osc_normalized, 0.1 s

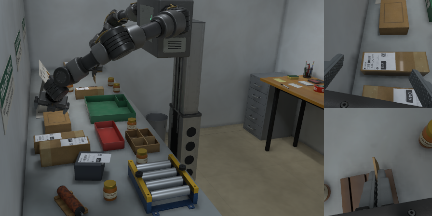R 285 -796 919, -1 -57 -82, -100 3 -1, 2. L 631 194 1043, 12 -74 -66, -96 9 -27, 110. Base. Camera 653 1611 1570, -34 -87 -35, -94 35 4

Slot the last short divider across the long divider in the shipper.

[0.055, 0.063, 0.071, -0.001, -0.002, 0.078, 1.00, 0.000, 0.000, 0.000, 0.000, 0.000, 0.000, -1.00, 0.000, 0.000, 0.000]
